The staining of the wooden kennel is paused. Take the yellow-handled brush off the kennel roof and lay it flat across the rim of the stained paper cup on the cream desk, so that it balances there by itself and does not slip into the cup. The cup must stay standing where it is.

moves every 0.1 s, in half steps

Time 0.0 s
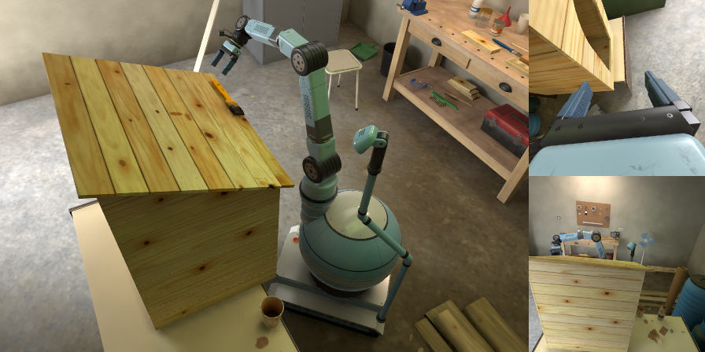C547 R448777677441567455447509584094e547723614

R501498499
R500496500498504504500
R499494501498512510500
R496488501498520515500
R492482497496526520500
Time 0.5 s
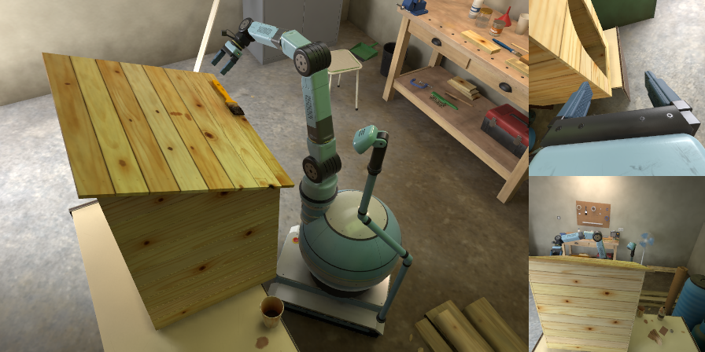C547 R447776677431561461455507589094e549722611

R490476495496530522500
R487470495498532524500
R486464491499530523500
R486460488499530523500
R488454484500530524500
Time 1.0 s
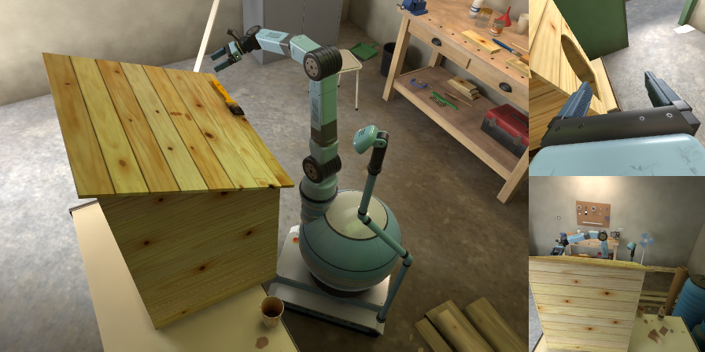C547 R443767675412543482481502598094e558719599

R488450481502530523500
R487446477500532521500
R488444473500532521500
R493442466500532521500
R496442463498532521500
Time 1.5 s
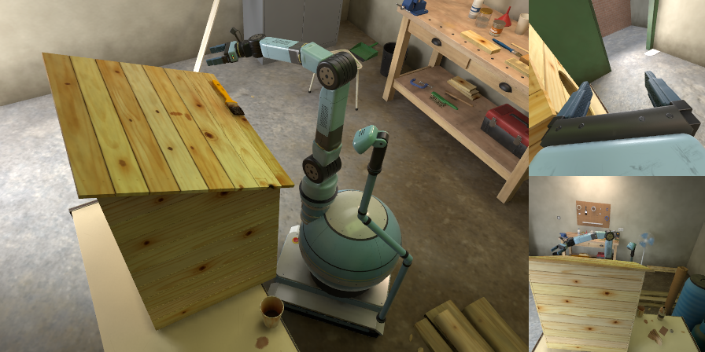C547 R440753668404525509510501600094e569718583

R499440455496532520500
R502440449495534518500
R506442438494534517500
R512448430492532515493
R519452420490532512500
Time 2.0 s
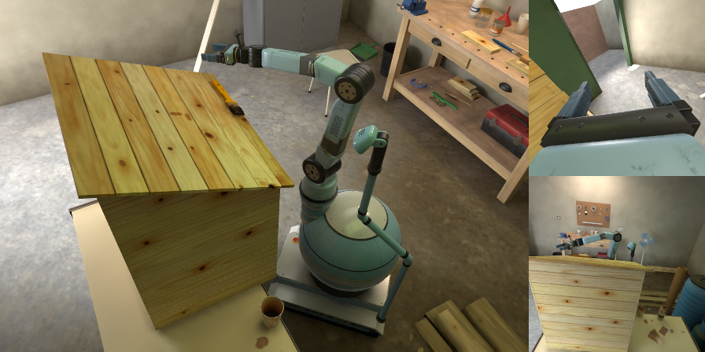C547 R442739652408511537538511592094e583720566

R524460410484532509486
R527470405481530506500
R530478402480528505492
R534486401477524502500
R537492401476520500493
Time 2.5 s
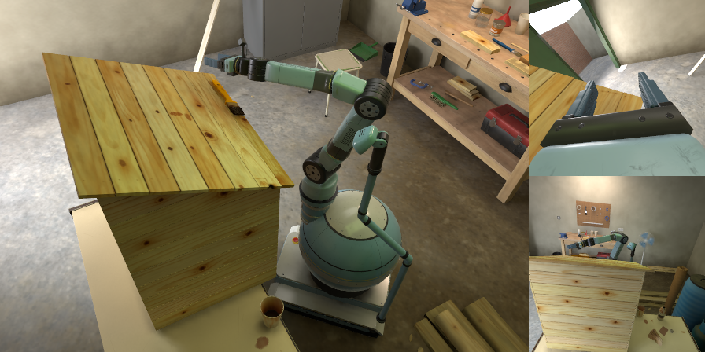C547 R450733627419516557559528576069e598726552

R541500403475518496500
R544504400473518492500e550516501
R548508404472516490500
R550510403471514489500
R556510408471514486500
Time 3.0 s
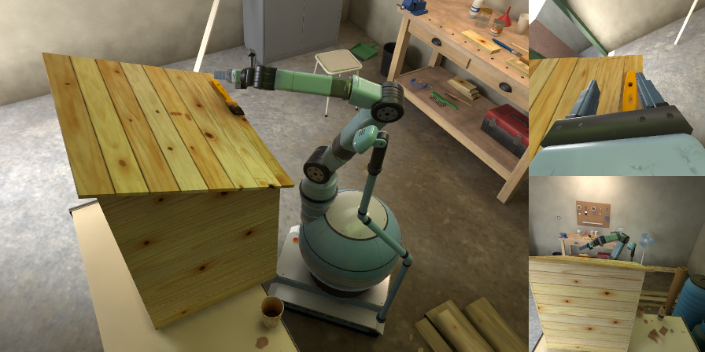C547 R463736600430537561572540557066e612731552

R559510411470514482500e527502529
R556508425472512482500e518498540
R545504445478510485500e510494540
R530500467486506491500e503494533
R513500488493504495500e499494525
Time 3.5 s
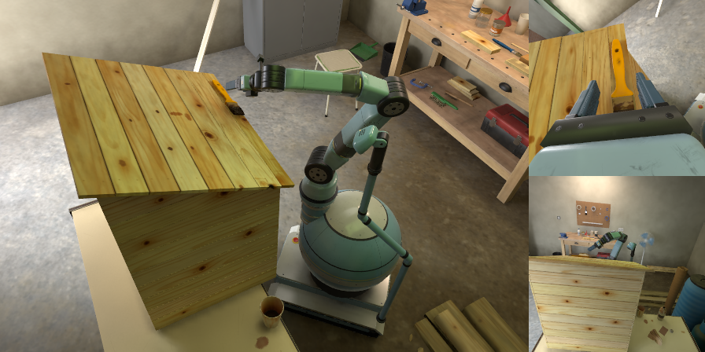C547 R475737585441556558581540543066e617730560

Re496494517
hold
hold
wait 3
R500496500
hold
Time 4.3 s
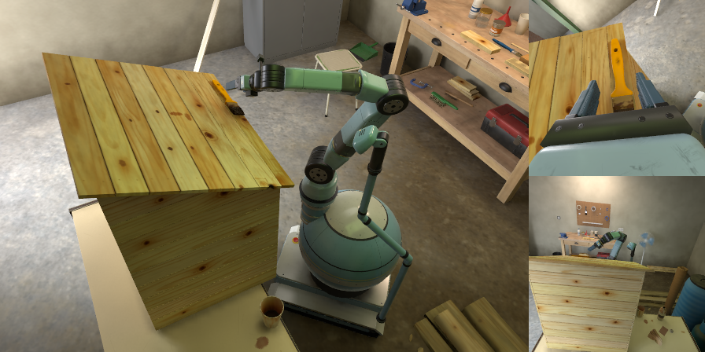C547 R475738585442557558581540542066e616730562

hold
R499500501500500500480
R487516509
R474536519
R463548528
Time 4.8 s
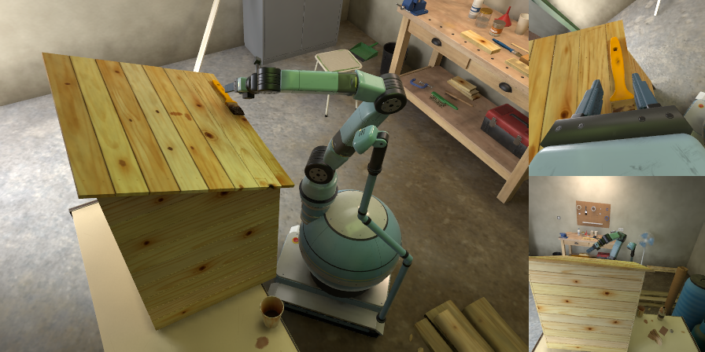C547 R471743587442557558581540542048e614729563

R463548531500500497500
R466540528
R475528520500500500500
R487514512
hold
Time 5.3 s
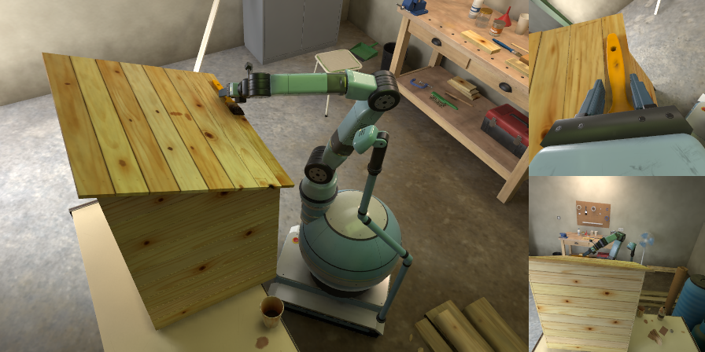C547 R464751593442557558582539542046e608727563

hold
R500498500
R500498500
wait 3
R500498500500500500460
R500498500500500500460
R500498500500500500460
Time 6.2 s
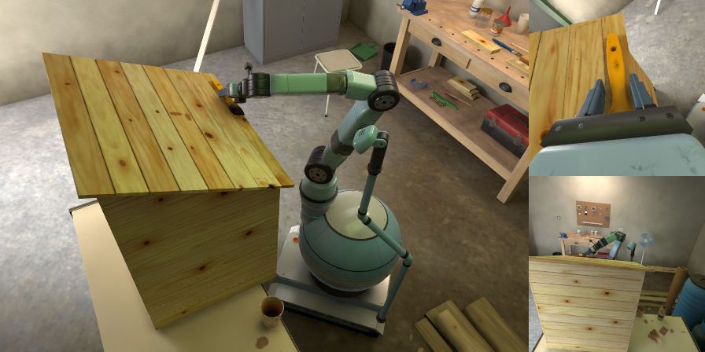C547 R464751593442557558582539542041e608726564

R501498499500500500460
hold
hold
R503484497
R507458490500496500500
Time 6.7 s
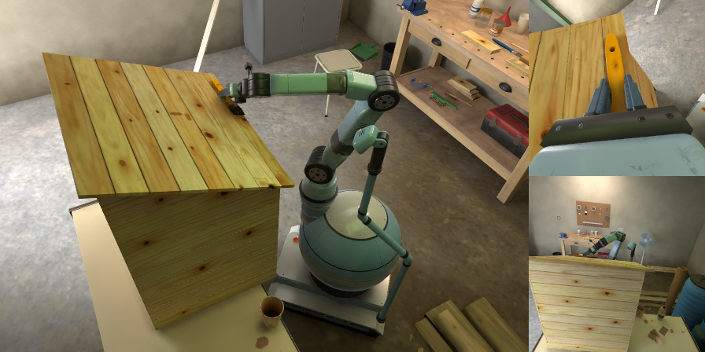C547 R464750593442557558582539542028e608727564

R505434473501488499500
R497416449502480496500
R485414430503474494500
R478418417506468495500
R477426410506464495500
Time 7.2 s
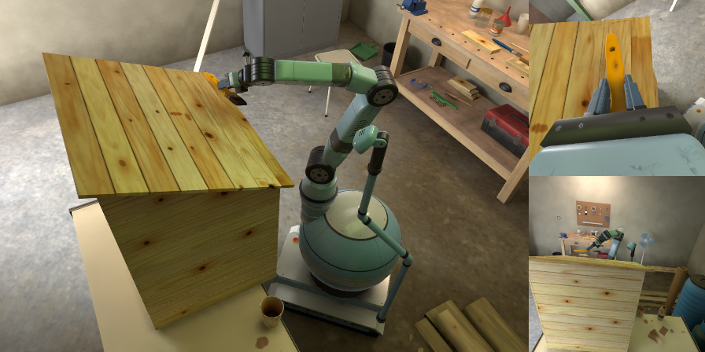C547 R462731578434558548573535558028e606725570

R479432408506462495500
R480440407504460496500
R483448407504460496500
R487454409504460496500e471492516
R493458412506460497500
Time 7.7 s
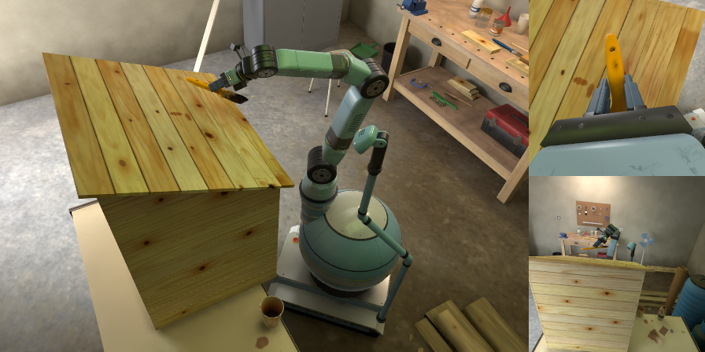C547 R457716554424560525550528582028e598722577

R500462414506460497500
R504466415506460497500e469492537
R509472415507460499500e465492545
R515478419507462499500e468494542
R522480417506462500500e475496531
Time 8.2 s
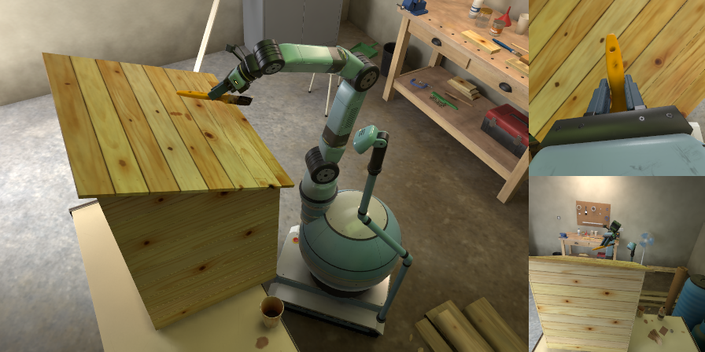C547 R458708533421561503520522595028e589720585

R525484418504460499500e476496527
R530486418506460500500e479498522
R533490421506460500500e478498520
R539492421506460500500e478498523
R543494420506460500500e475498523
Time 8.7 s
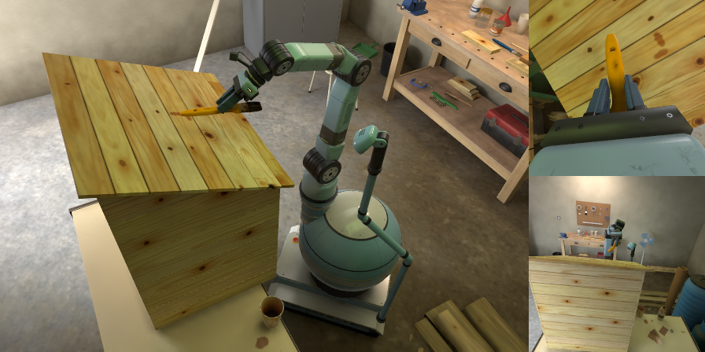C547 R467705509425562475482516597028e583719592

R546498420504462502500e474498519
R544502424504466502500e480498510
R544504427504468502500e480498508
R549506423504468502500e476498506
R555510417506466503500e471498504
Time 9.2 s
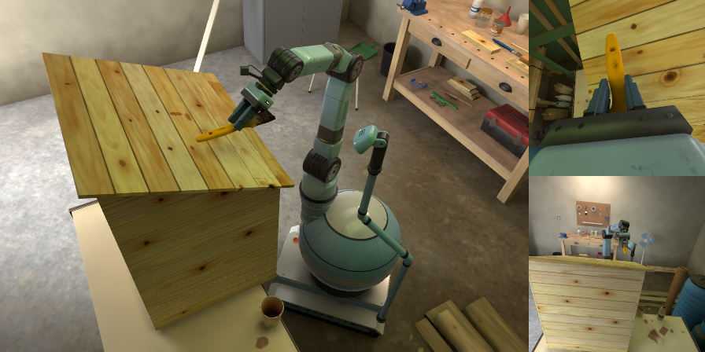C547 R479706489435562456452511587028e577719595

R559518408506468503500e473498495
R561522404506472503500
R555532403504480504500
R551542407504490504500
R541556414504500504500
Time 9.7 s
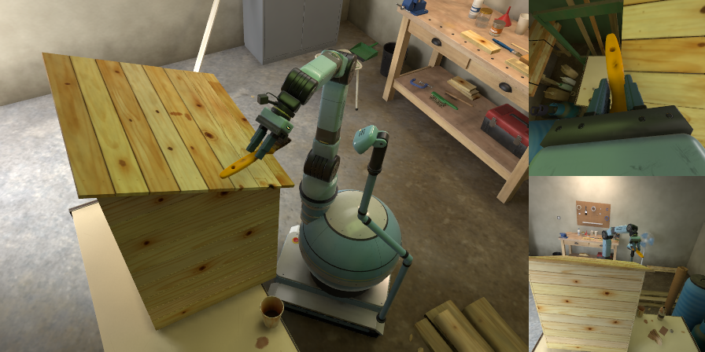C547 R495714464444563446434505575028e571718589

R530570418504506502500
R522578426503510503500
R516584431503514503500
R513590437501518501500
R508594441503518500500
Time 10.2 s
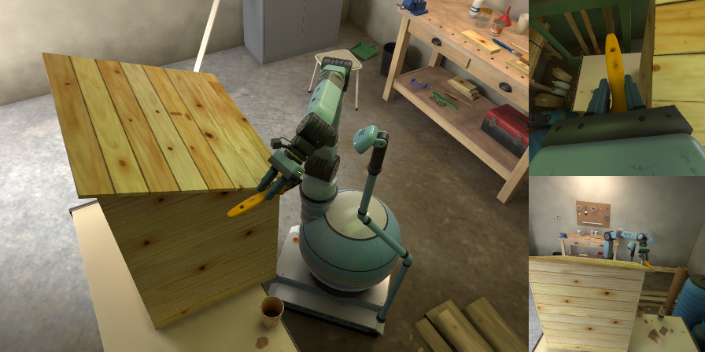C547 R500736444437563454443502582028e566718576

R505596446501518501500
R502598449500518500500
R502600452500518500500
R503600453501518499500
R503602456503518500500
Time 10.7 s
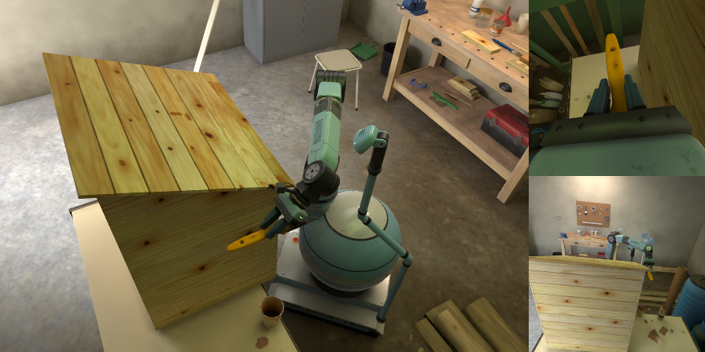C547 R501763431430563466457501590028e560721560

R503602459501516501500e486518429
R505604461500516500500
R509604462500516500500
R507606466500516500500
R511606471500514500500
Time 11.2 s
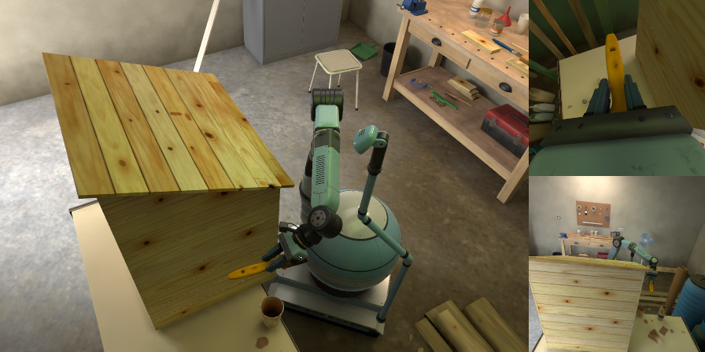C547 R502789421426563477470500595028e556727541

R514608474500512500500
R518608478500512500500
R522606483500512500500e503532435
R522608488501510499500e507534437
R529608493501508499500
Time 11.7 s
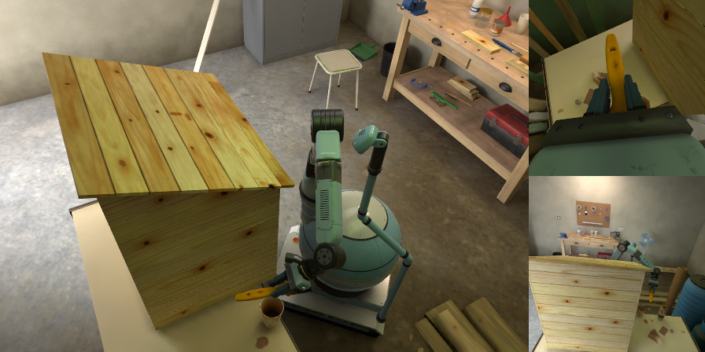C547 R507821415424563486482500598028e555735523

R533606500500508500500
R539604507
R543600512500502500500
R542584516
R536564516
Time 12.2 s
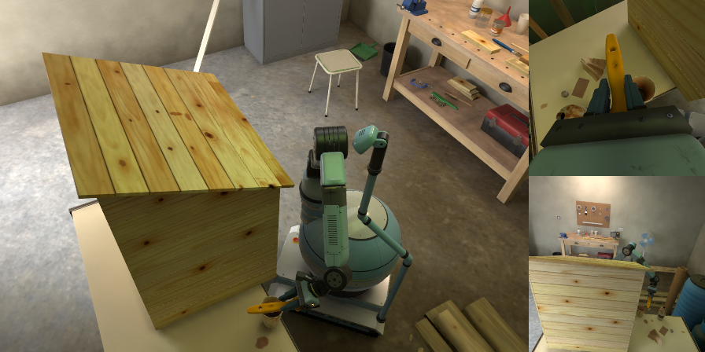C547 R517849417423563489486500599028e558743511

R522538512
R511514506
R504500502
hold
hold
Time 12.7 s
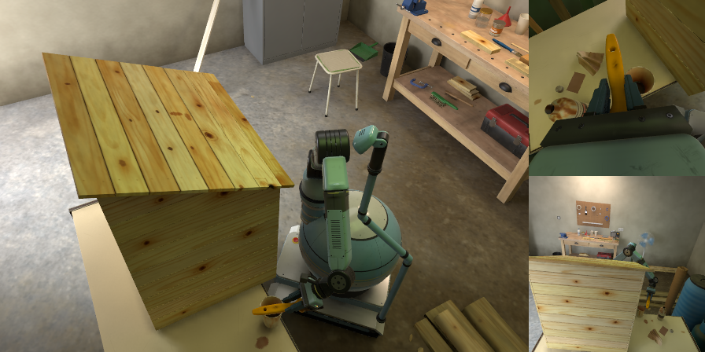C547 R520854419423563489486500599028e559744509

R478514515
R455534531
R439554543
R440562544
R449564536e487518480
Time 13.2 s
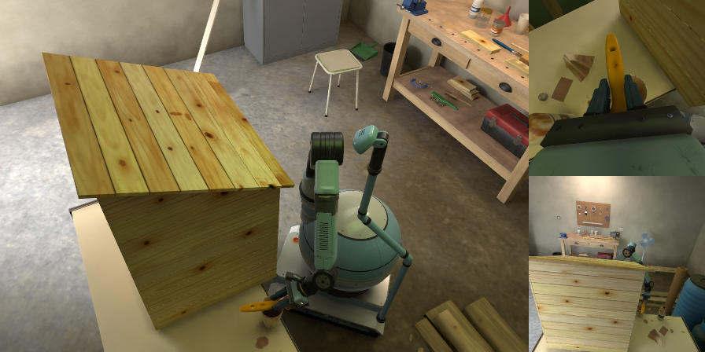C547 R507866427423563489486500599028e554745508

R464560525
R479546516
R490530509
R499514501
R500506500
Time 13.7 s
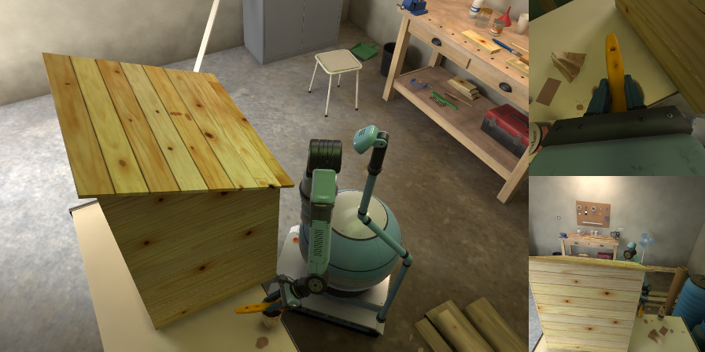C547 R503876430423563489486500599028e553750503

hold
hold
R500498500
hold
R500498500500500500518
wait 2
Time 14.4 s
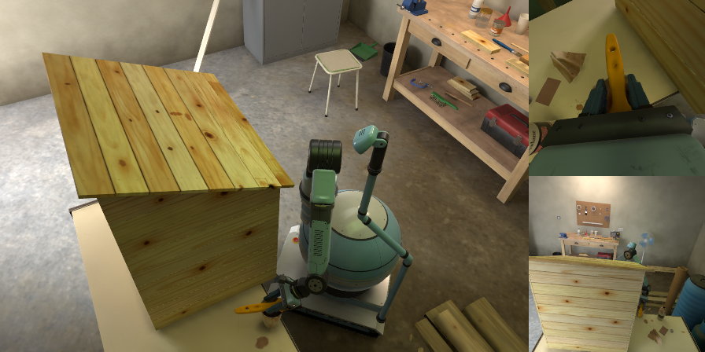C547 R503876430423563489486500599043e553750503

hold
R501496499
R503478500
R507456502500500500540
R513434502500500500540
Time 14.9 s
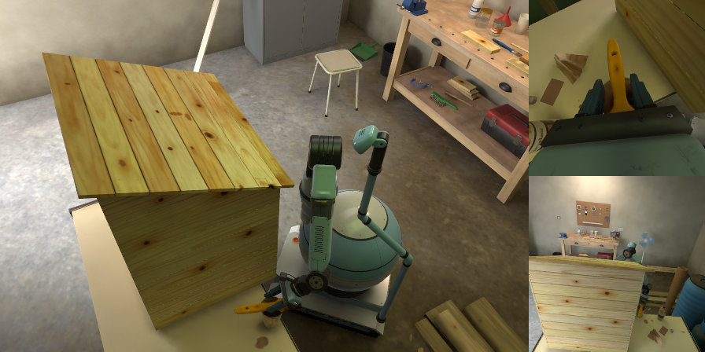C547 R504870430423563489486500599046e553747506

R520420501500500500540
R527412503500500500540
R531414504500500500538
R527428505
R522446504
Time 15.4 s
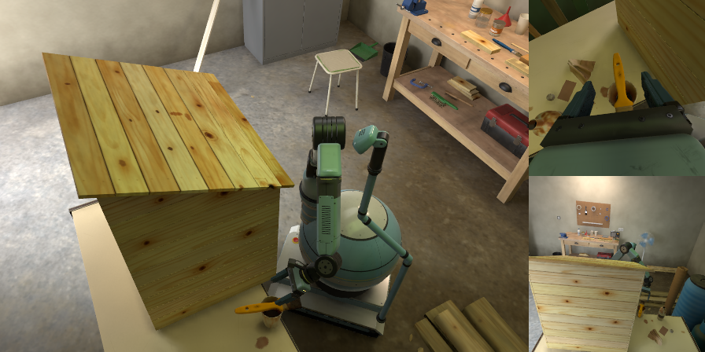C547 R511850431423563489486500599087e556738519

R513470502
R504488499
hold
hold
hold
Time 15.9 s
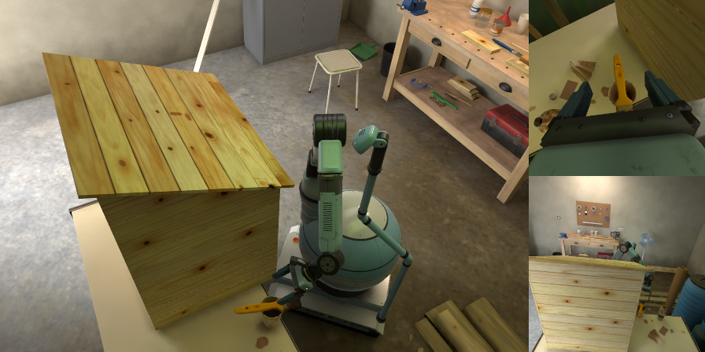C547 R512847431423563489486500599094e557736521

hold
hold
hold
hold
hold
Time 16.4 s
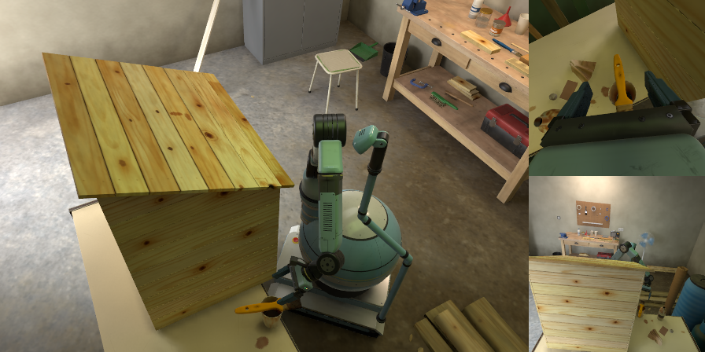C547 R512847431423563489486500599094e557736521

done
